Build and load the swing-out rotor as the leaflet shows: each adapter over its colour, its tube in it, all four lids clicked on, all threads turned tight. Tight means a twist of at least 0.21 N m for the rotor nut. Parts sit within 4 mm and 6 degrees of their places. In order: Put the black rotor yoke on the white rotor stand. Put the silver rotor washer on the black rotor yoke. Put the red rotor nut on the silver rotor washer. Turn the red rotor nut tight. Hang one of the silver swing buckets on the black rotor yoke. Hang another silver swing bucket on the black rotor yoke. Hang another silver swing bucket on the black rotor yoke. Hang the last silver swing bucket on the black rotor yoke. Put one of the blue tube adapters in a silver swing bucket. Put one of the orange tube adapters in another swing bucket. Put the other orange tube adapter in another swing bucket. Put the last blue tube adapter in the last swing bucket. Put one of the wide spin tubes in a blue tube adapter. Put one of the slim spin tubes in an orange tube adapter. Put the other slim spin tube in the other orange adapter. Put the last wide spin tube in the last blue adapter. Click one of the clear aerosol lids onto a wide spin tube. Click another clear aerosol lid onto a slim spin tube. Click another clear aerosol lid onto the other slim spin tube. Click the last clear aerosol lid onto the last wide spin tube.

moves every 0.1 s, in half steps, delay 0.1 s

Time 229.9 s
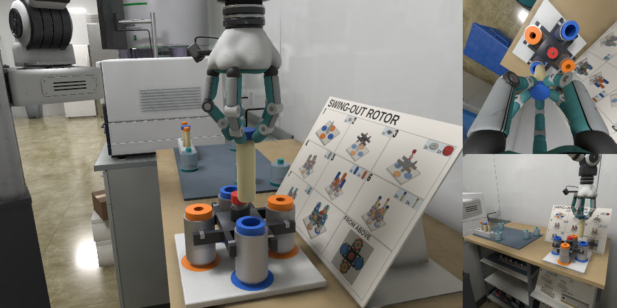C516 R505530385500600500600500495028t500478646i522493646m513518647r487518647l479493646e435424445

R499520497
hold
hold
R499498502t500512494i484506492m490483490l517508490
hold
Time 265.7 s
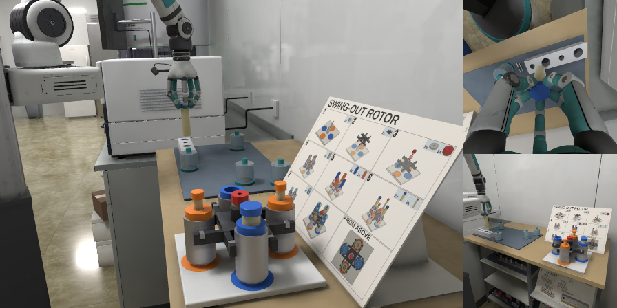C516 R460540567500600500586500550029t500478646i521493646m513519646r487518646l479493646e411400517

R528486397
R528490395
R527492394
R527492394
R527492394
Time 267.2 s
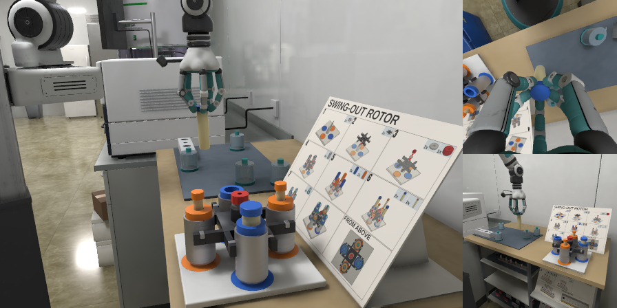C516 R481533484500600501587500550029t500478646i521493646m513519646r487518646l479493646e412396488

R528494395
R528494395
R528494395
R528492395
R526494396
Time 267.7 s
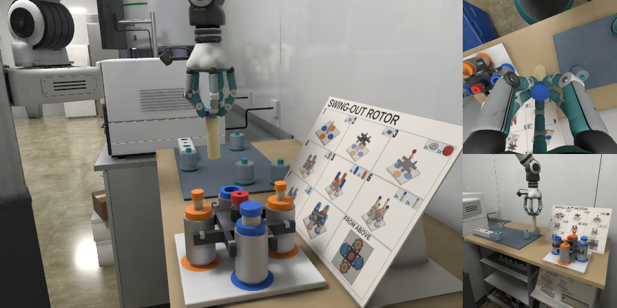C516 R489532456500600500587500550029t500478646i521493646m513519646r487518646l479493646e418399478

R526496396
R527498399
R523502408i483507490m491485491r510485491l517506491
R520508420
R513514443
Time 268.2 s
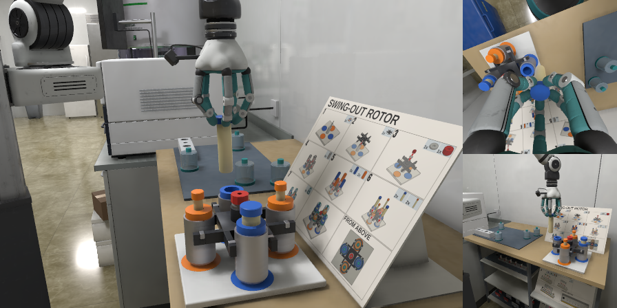C516 R496531428500600500586500550029t500478646i521493646m513519646r487518646l479493646e426406466

R508518464
R502512484
hold
R497498503498500499500
hold
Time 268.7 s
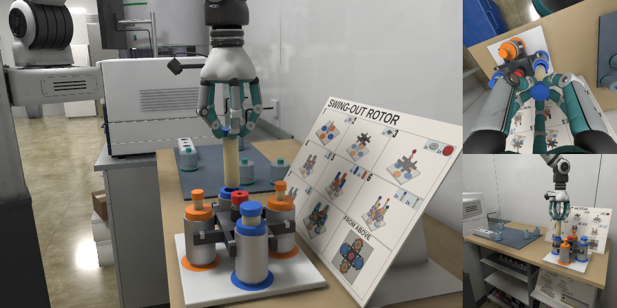C516 R498535418500600500586500550029t500478646i521493646m513519646r487518646l479493646e430410461

R499498502
R500502504499500502500
R500506506498500504500
hold
R498502504
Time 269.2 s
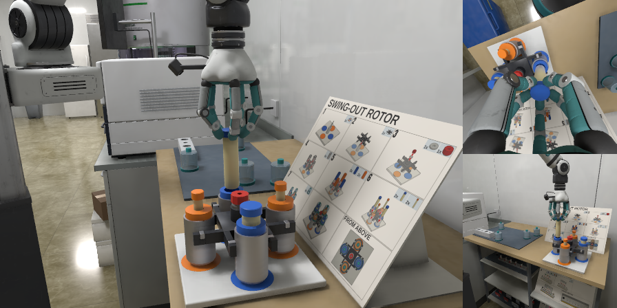C516 R499536419498600499586502550029t500478646i521493646m513519646r487518646l479493646e431411461

R497506501
R497510501
R497516501
R497526501
R497540501
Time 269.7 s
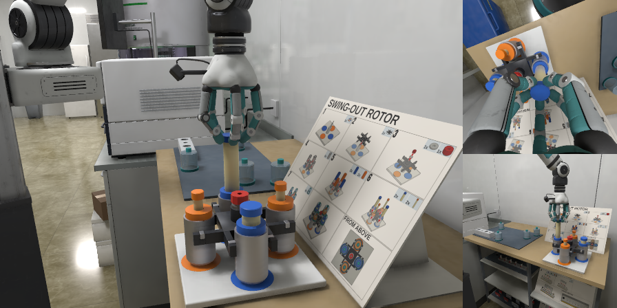C516 R499539419498600499586502550029t500478646i521493646m513519646r487518646l479493646e432412461

R497550501
R497552501
R497548501t500509495i487505493m493489494r508489493l513504493
R497540501t500503499i495502498m498496498r503496498l505502498
R497532501t500499500i501500500m500501500r499500500l499500500
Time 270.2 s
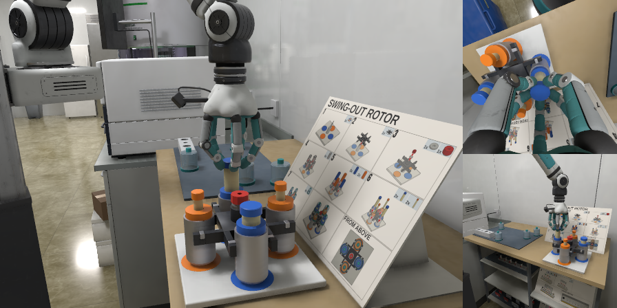C516 R499552419498600499586502550029t500478646i521493646m513519646r487518646l479493646e437418457

R499522502
R497516501t500499500m500501500r499500500
R497506501i501500500m501500500r500501500l500500499
R497500501t500497499i503499499m502502499r499502499l498499499
Rt500494500i506498500m504504500r497505500l494498500
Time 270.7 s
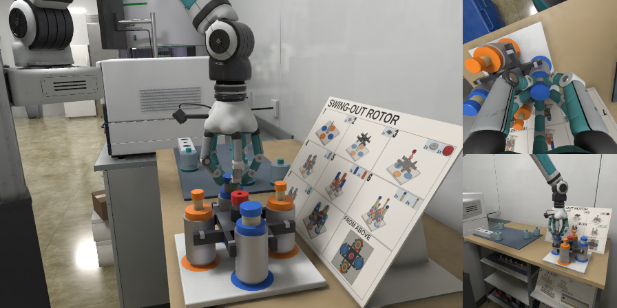C516 R499558419498600499586502550033t500476647i523492647m514521646r485520647l477493646e440421456

Rr497504500
Ri503499500l497499500
Ri501500500m500501500l499500500
R497498503
R496498505
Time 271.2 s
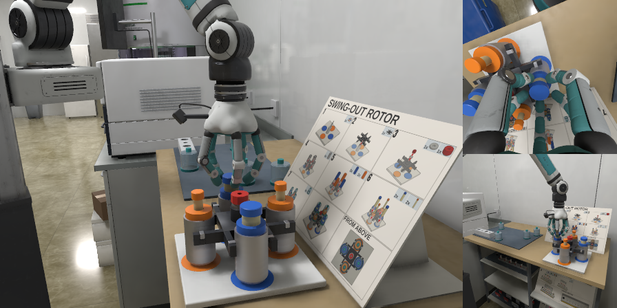C516 R499558419498600499586502550044t500470647i528491646m518524646r483524647l472491646e440421456

hold
hold
hold
R499476502t500503500i497501500m499498500r502497500l502500500
R499454508t500505500i496501500m498496500r503496500l504501500
R499446539t500505500i496501500r503496500
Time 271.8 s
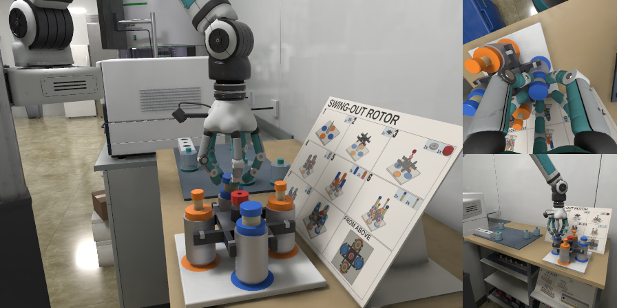C516 R498557419498600499586502550043t500471647i528491646m517524646r483524647l472491646e439420456

R499454571t500504500i496501500m498496500r502497500l504501500
R502470594t500501499i498501499m499499499r501498499l501500499
R502488605t500505498i493503497m495494497r505493497l507502497
R500500608t500501500i499501500m499499500r501499500l502501500
R500504610t500503499i496501499m497497499r503496498l504501499
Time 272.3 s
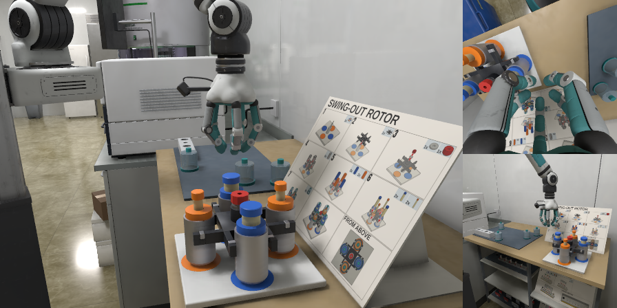C516 R499547439498600498586502550031t500477646i522493646m514519645r486519646l477492645e435411468

R500506608503500499500t500507497i491503496m495493496r505493496l508503497
R500508608t500499501i502499501m501502501r499502501l498499501
R500508608m502503502l497499502
R500508608i506498503r496506503
R499508606
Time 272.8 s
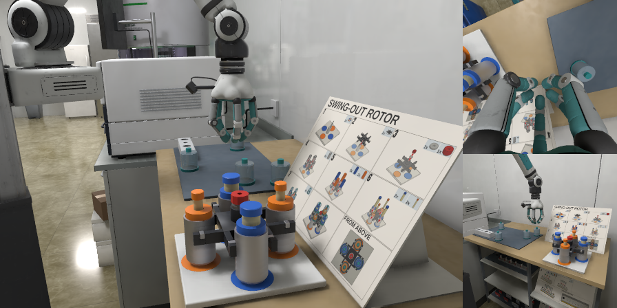C516 R500549469499600499587502550026t500479646i520494645m512517645r488516645l480493645e436409481

R499508606t500499500
R501508607
R501508607
R499508606
R499508606
